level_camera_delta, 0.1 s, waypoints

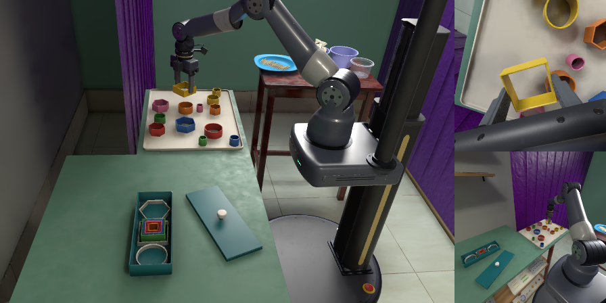R -130 674 1445, 0 100 0, 75 0 -67, 65. Base. Camera 754, 3 56 83, 100 -6 0

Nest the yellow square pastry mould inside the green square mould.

R498487426500500500491 B500499500
